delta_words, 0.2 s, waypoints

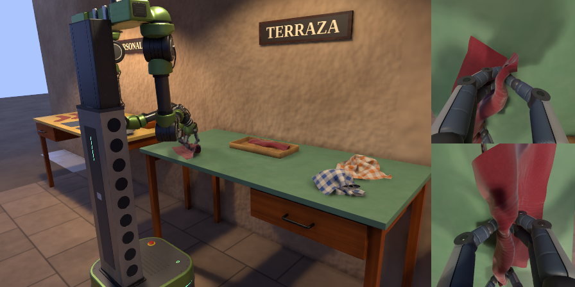R -165 520 1844, 0 100 0, -87 0 -50, 1, tips 0 -9 144, 12 10 146, -12 7 146. L -223 519 1979, 0 100 0, 72 0 69, 0, tips 0 8 145, 12 -8 147, -12 -9 147. Base. Camera 1355, -1 26 96, 100 4 0

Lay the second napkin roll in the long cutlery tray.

R right 2 up 14 near 1 tipaway 0 close 1t500510495i500492496m500490496 L left 3 up 13 tipaway 0t500483491i500513494m500513494 B500500500
